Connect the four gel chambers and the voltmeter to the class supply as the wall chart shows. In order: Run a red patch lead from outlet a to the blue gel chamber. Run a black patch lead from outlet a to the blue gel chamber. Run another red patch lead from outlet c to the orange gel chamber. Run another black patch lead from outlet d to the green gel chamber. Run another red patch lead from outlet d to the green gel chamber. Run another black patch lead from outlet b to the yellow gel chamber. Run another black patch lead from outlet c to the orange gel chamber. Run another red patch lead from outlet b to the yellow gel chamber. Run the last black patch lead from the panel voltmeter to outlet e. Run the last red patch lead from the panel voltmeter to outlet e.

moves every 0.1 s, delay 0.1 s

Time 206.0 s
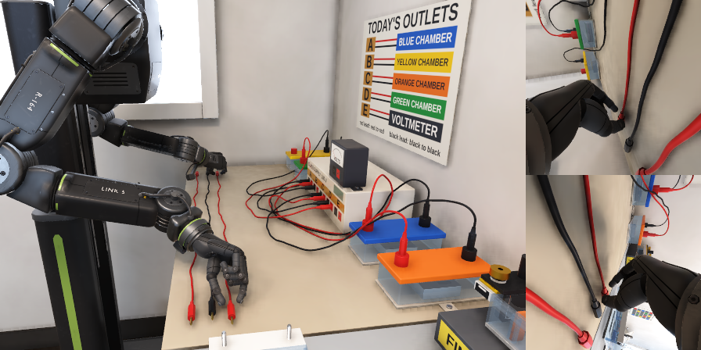C518 R486601385515564425599496517009t513524604i513554606m505537562r492534556l482533550e389545398 L457601572490564576401504485008t513475604i513446606m506463562r492466556l482467550e368546535

hold
Li499500500
hold
Lt501501501
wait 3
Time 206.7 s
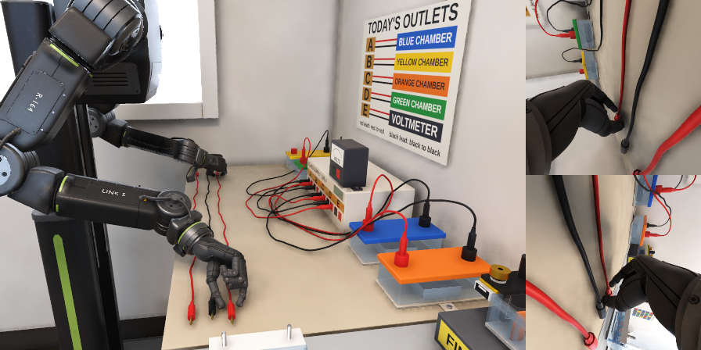C518 R486602385515564425599496517008t512524604i513554606m505537562r492534556l482533550e389545399 L457602572490564576401504484008t512475605i512445606m506463562r492466556l482467550e369546535

Rt500502500i500497500 L500500501t501497500i500504500
R501501499t500505500i500495500 L500500502t501494500i501506500
Ri500494500 Lt501494500i501506500
Rt501505500 Lt501495499i501504499
Rt501501500 Lt501491497i501508497m500500499r500500498l500500499
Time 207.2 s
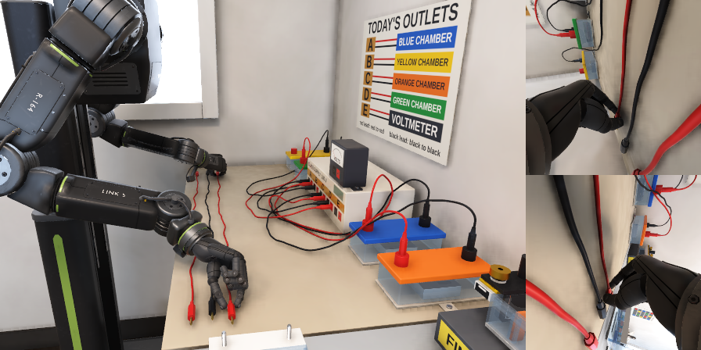C518 R486602385515564425599496517003t512528604i513550606m505537562r492534556l482533550e389545399 L457602572490564576401504484002t512471605i513450606m506463562r492466556l482467550e369546535

R501499499t501505499i501494498m500500499r500500499 L500500501t501493498m500500497l500500498
R501497499t502507498i502492497m500500497r500500497l500500498 L500497501t501495499i501505499r500500497
R501494500t501509497i501492497 L500494500t501496499m500500497l500500498
R500495500t500506498i500496499m500500497l501500498 Lm500500497r500500498l500500498
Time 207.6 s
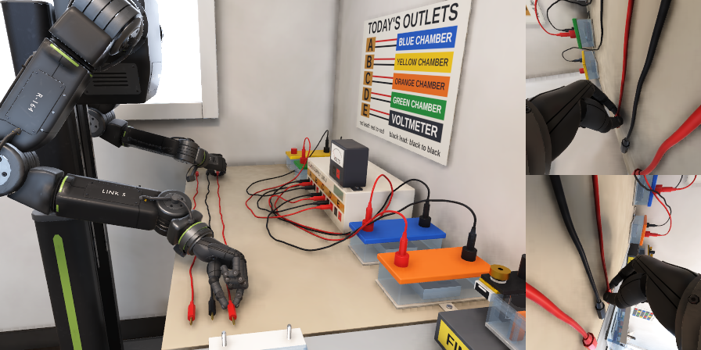C518 R486602385515564425599496517000t513529604i514546605m505537560r492534554l482533549e389545398 L457602573491564576401504484000t512469604i514452605m506463559r492466553l482467548e368546535

Ri500496499m500500497r500500498l501501498 Lr500500498
Rt501504499
Rr500501498 L501499501
Lr500499499l500499499
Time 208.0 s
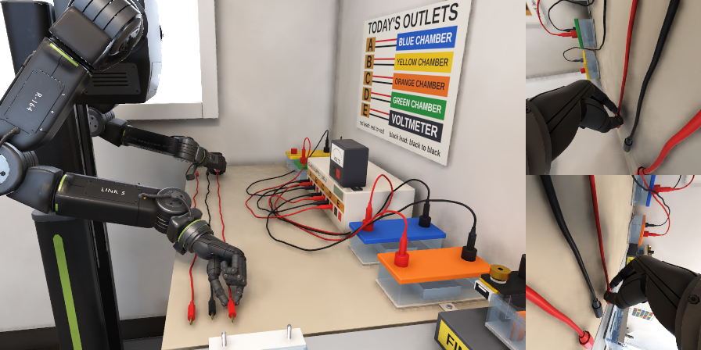C518 R486601385515564425599496517000t512530604i513547605m505537557r492534551l482534546e389545398 L457601572491564576401504484000t513469604i514452605m506463557r492466551l482467546e368546535

hold
Lt506489496i501505498
L500500500
hold
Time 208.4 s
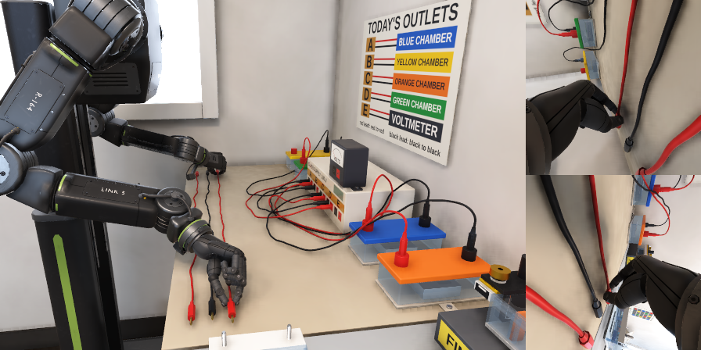C518 R486601385515564425599496517000t513530604i513547605m505537557r492534551l482534546e389545398 L457601573491564576401504484000t515468604i514452605m506463557r492465550l482466545e368546536

Lt502492497i501507498
Lt500494498
hold
hold
